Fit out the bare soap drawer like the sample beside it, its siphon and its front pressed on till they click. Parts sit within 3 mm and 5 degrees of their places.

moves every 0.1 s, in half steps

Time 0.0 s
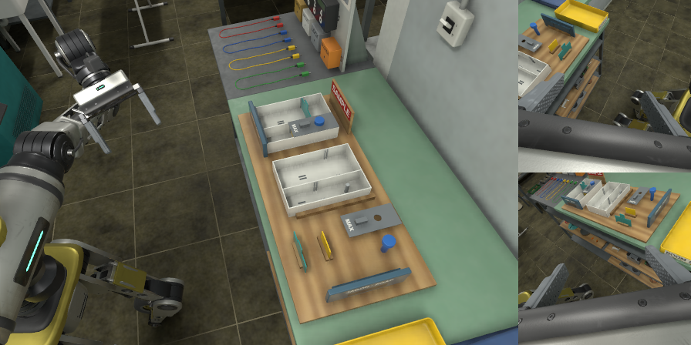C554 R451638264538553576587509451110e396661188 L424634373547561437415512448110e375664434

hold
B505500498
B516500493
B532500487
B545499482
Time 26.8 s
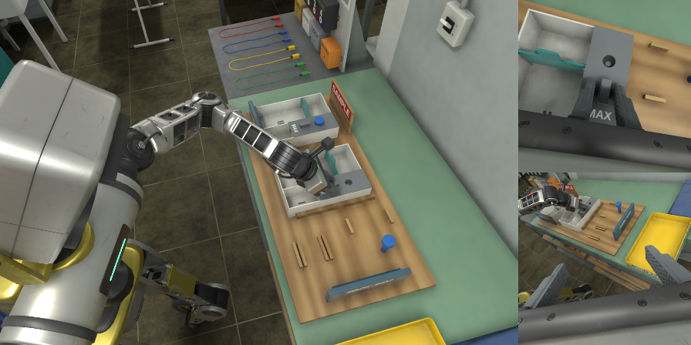C554 R484638253546553571581509442110e421661183 L538702383560578515524500403028e452664423

L507456491
L517444477500504500511
L537458449502512499500
L555482421502520499510
L567498407499522498500
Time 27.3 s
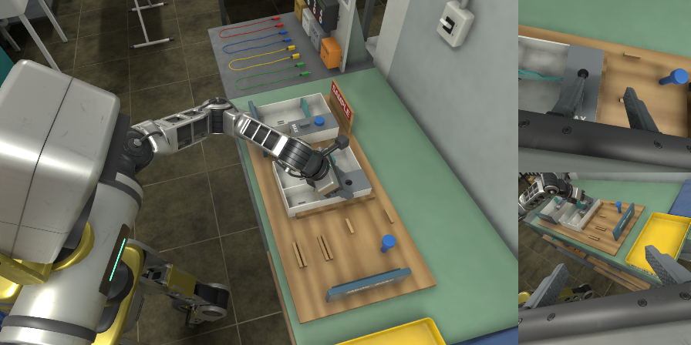C554 R484638253546553571581509442110e421661183 L545692372561578510516501401057e462666416

L568502404499522498503
L566504405501522497500
L565504407501522496500
L558508418499520496500
L549512430499518498500
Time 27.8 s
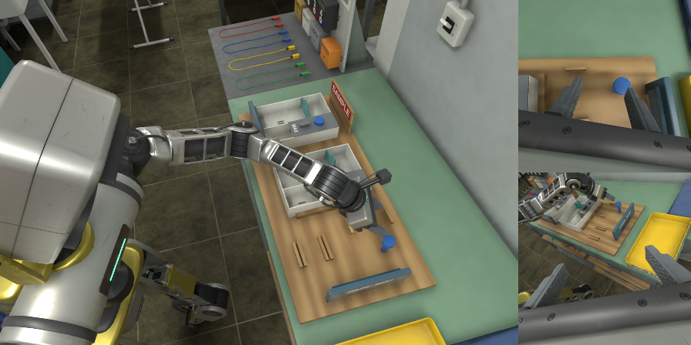C554 R484638253546553571581509442110e421661183 L562692349564577499498500400060e478669396

L535514449499512498500
L522510471499508498500
L509506488
hold
hold
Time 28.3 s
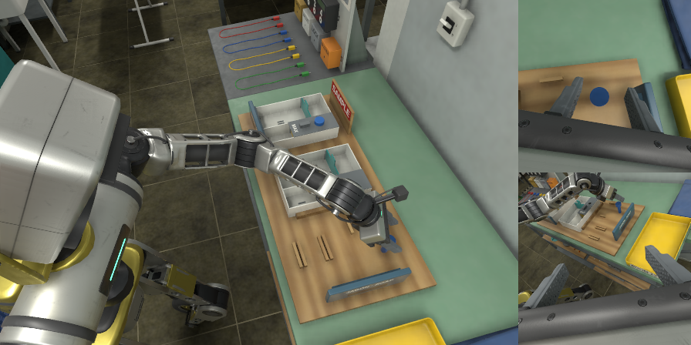C554 R484638253546553571581509442110e421661183 L568695339564577493489500401060e481669390

hold
hold
hold
L499502503
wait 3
L500508500500500500493
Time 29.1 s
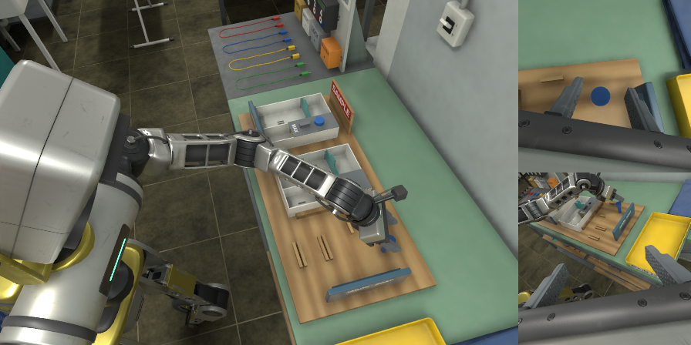C554 R484638253546553571581509442110e421661183 L568695339564577493489500401060e481669390

L501516502500500500485
L501526502
L501530502
L501526502
L500516500
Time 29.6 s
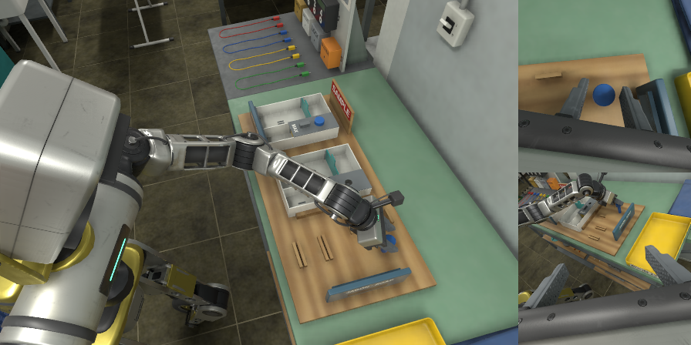C554 R484638253546553571581509442110e421661183 L568701340564577493489500401045e480671390

L500508500
hold
hold
L500500500500500500460
L500500500500500500460
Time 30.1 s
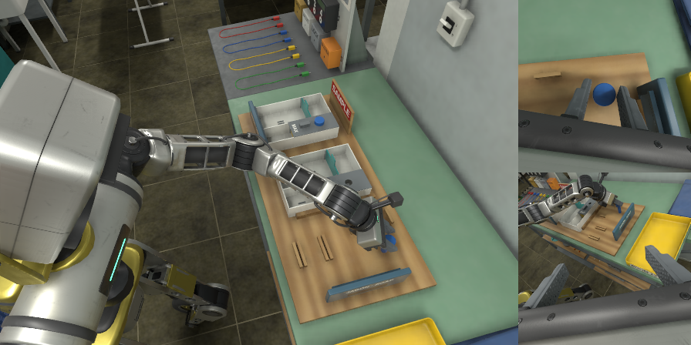C554 R484638253546553571581509442110e421661183 L568702340564577493489500401031e479672390

L500500500500500500462
hold
L500498500
L500490500
L500476500
L500456500
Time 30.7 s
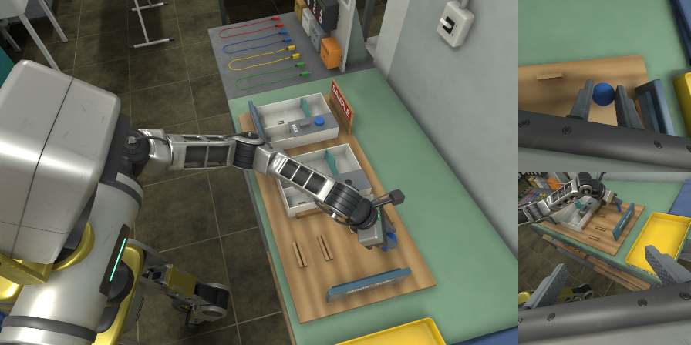C554 R484638253546553571581509442110e421661183 L568699340564577493489500401030e480671390

L499436503
L494420513
L487420530
L476450559
L467484586
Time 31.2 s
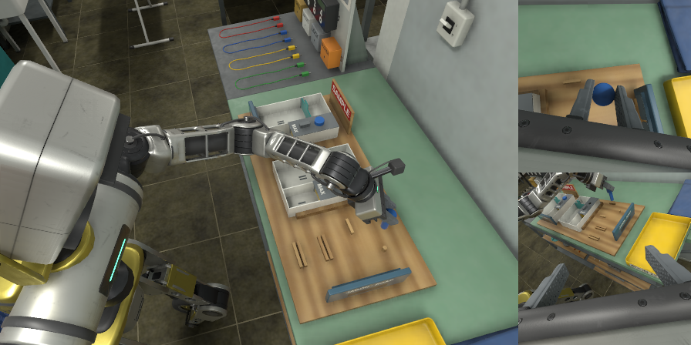C554 R484638253546553572581509442110e421661183 L564682349564577493489500401030e480664397

L463504600
L461506601
L460506599
L463506594
L467512581
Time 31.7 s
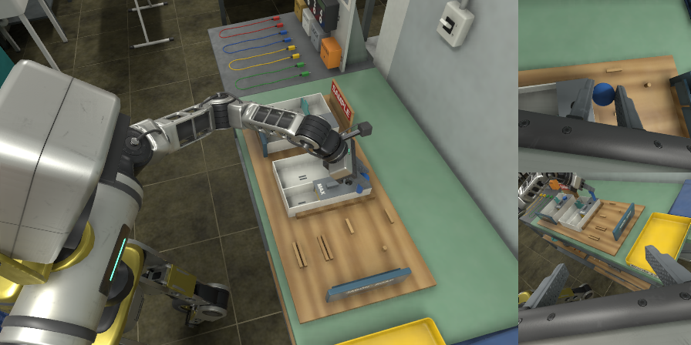C554 R484638253546553572581509442110e421661183 L554684376564577493489500401030e463661418

L474516566
L482516546
L490512527
L496506512
hold
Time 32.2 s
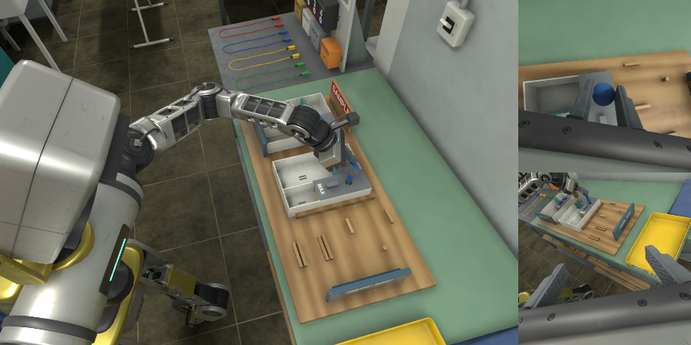C554 R484638253546553571581509442110e421661183 L551687385564577493489500401030e454658424

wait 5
L499500498
hold
hold
hold
L500508500
L500514500499498498500
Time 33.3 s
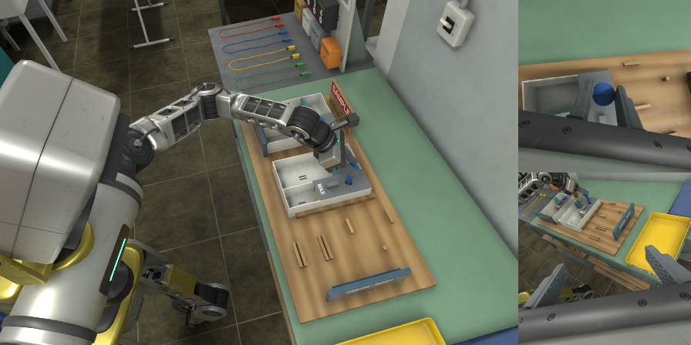C554 R484638253546553571581509442110e421661183 L551688385564577493489500401030e454658424

L500518500
L500520500500500500500
L500522500
L500522500
L500526500
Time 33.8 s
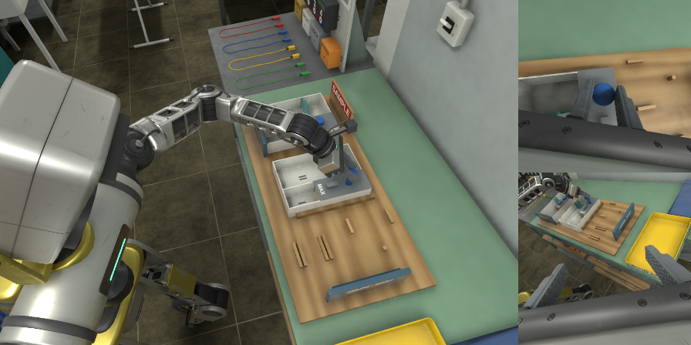C554 R484638253546553571581509442110e421661183 L551693385564576494490500401030e453660424

L500534500
L502536499
L499534498
L499528498
L500524500
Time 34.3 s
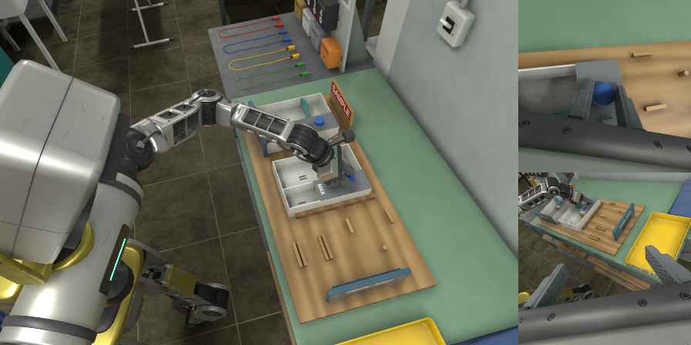C554 R484638253546553571581509442110e421661183 L551701385565576494490500401030e452663424

L500524500
L498532501
L498540501
L497544499
hold
